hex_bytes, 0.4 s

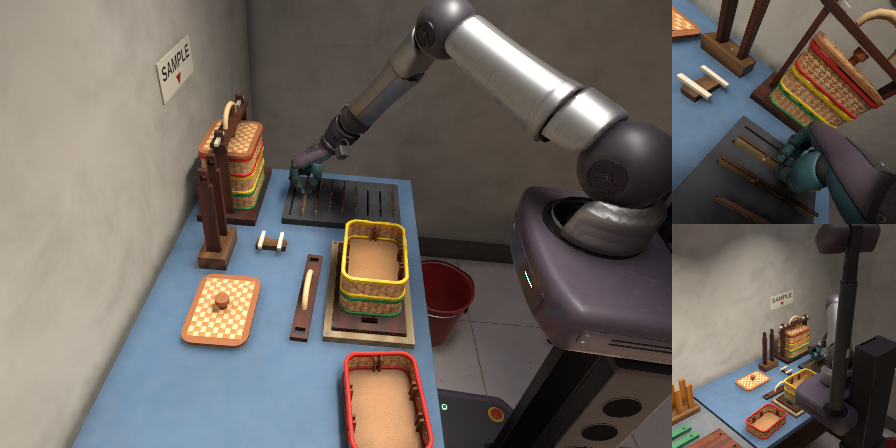R -35 675 958, 0 100 0, -100 0 5, 0, tips 15 41 124, 20 55 125, 3 55 124, -10 40 66, -21 39 59. Base. Camera 717, 4 63 77, 100 -6 0

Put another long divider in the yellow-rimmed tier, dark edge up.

88D7AE522800800800FFF800800800800800800800800800800800800800800800800800800
